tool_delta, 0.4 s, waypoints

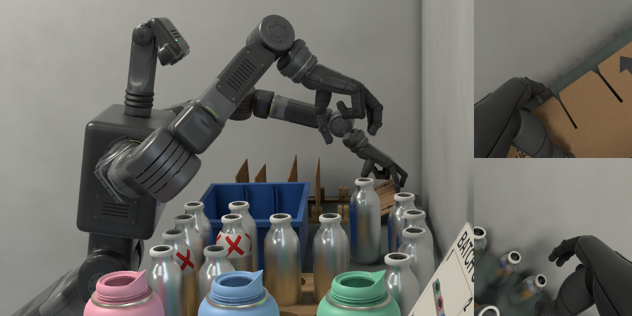R 191 260 1395, 18 98 0, 98 -18 -3, 63, tips 15 8 124, 24 86 126, 6 86 125, -10 40 66, -21 39 59. L 377 572 2140, 0 100 -1, -99 0 15, 83, tips 15 6 124, 22 -94 127, 5 -91 111, -9 -33 67, -26 -32 62. Base. Camera 1384, -1 21 98, 100 5 0

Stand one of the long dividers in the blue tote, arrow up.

R500500500500500500499t500500500i500500500m500500500r500500500l500500501 L499503502499500500484t500500500i499506500m500506500r500500500l499500501 B500500500
